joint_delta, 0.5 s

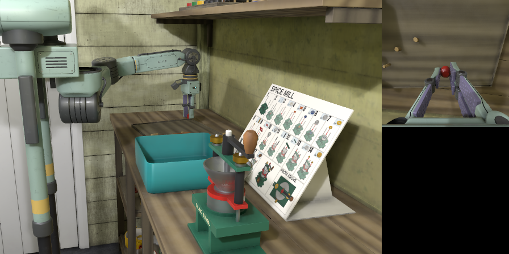R joints -79 99 85 75 -97 -96 -6, 682 400 76, 1 1 -100, -15 99 1, 20. Torso joints 597. Base. Camera 218 -1175 448, 28 93 -25, 96 -28 1

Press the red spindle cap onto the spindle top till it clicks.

R420521443758438487338491 B500500500
